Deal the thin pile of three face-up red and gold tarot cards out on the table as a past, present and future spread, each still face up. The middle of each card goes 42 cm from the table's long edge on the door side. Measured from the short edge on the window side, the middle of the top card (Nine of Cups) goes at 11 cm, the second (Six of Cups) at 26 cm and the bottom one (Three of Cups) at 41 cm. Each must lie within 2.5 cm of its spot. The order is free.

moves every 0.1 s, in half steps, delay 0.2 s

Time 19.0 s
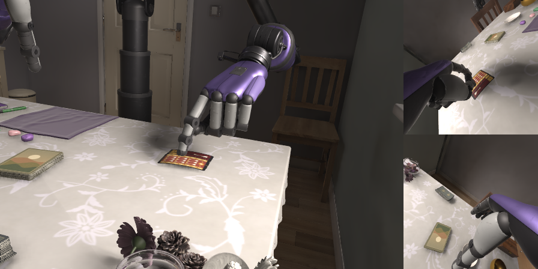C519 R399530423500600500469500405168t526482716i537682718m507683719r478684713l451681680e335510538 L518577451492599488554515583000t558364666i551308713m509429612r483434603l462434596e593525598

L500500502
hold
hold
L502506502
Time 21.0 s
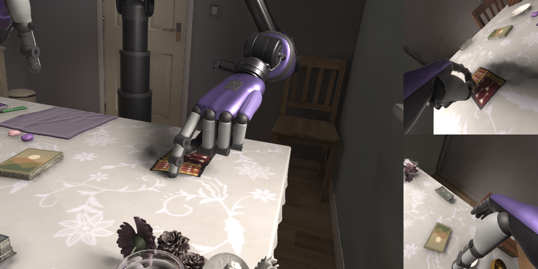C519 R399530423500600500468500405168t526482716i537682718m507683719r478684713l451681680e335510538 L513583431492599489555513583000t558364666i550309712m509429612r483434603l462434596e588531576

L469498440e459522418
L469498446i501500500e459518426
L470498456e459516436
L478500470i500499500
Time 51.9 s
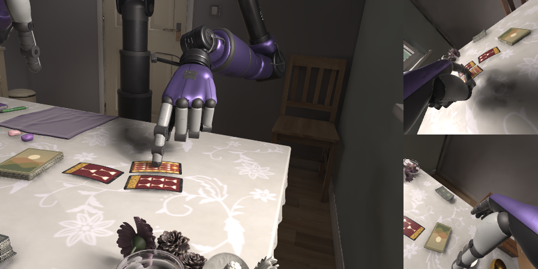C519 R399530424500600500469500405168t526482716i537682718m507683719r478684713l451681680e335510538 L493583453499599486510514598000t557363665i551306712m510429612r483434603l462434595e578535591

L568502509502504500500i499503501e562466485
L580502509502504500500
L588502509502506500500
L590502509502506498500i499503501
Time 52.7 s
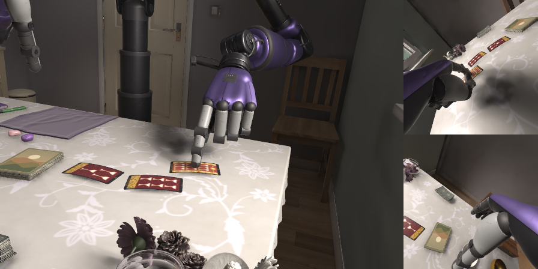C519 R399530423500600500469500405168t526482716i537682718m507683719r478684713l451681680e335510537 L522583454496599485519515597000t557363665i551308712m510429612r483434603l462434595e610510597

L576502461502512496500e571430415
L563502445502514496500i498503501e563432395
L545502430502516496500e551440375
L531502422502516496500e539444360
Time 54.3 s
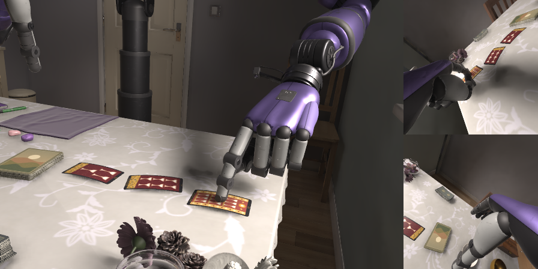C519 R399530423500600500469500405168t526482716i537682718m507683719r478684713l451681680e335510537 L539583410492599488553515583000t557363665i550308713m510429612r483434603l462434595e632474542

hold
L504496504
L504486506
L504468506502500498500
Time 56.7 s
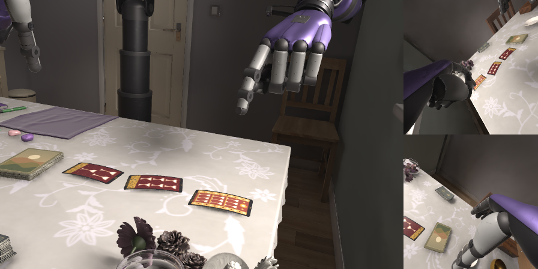C519 R399530423500600500469500405168t526482716i537682718m507683719r478684713l451681680e335510538 L548544434493599488553514584000t557363665i550308712m510429612r483434603l462434595e636473575

L498496506
hold
hold
L500498502
hold
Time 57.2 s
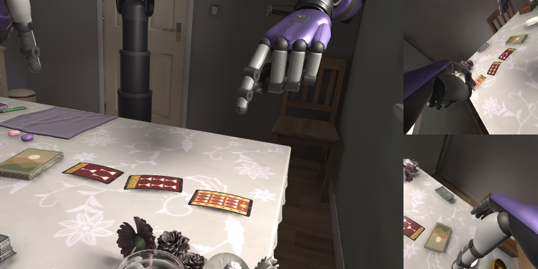C519 R399530423500600500469500405168t526482716i537682718m507683719r478684713l451681680e335510538 L547543434493599488553514584000t557363665i550308712m510429612r483434603l462434595e636473576

hold
hold
hold
hold
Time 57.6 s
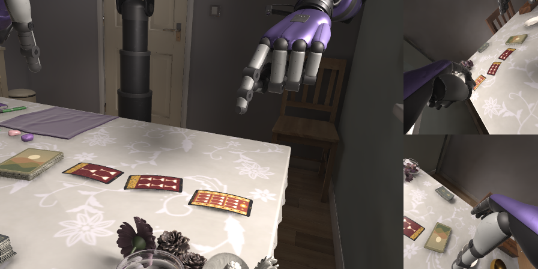C519 R399530423500600500469500405168t526482716i537682718m507683719r478684713l451681680e335510538 L547543434493599488553514584000t557363665i550308712m510429612r483434603l462434595e636473576

hold
hold
hold
hold
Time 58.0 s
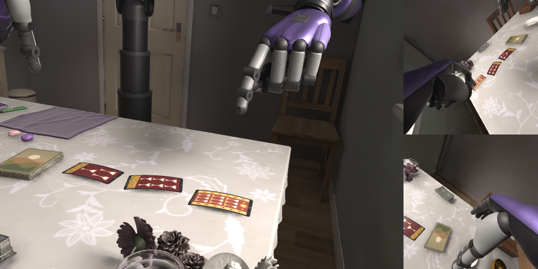C519 R399530423500600500469500405168t526482716i537682718m507683719r478684713l451681680e335510538 L547543434493599488553514584000t557363665i550308712m510429612r483434603l462434595e636473576

hold
hold
hold
hold
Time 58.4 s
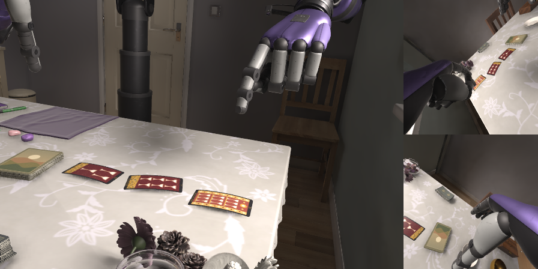C519 R399530423500600500469500405168t526482716i537682718m507683719r478684713l451681680e335510538 L547543434493599488553514584000t557363665i550308712m510429612r483434603l462434595e636473576

done
